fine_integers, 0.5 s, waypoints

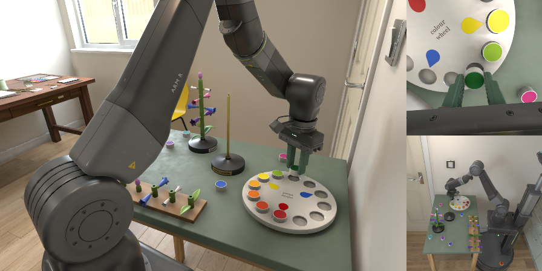R 567 -210 857, 0 0 -100, 50 87 0, 31. Base. Camera -90 -311 1258, 77 48 -43, 51 -86 -3
56678,-21021,85691,8102,30339,27,3087,0,0,0

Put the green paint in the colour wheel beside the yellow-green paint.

56666,-20842,85714,8106,30325,4,2805,7,5,0
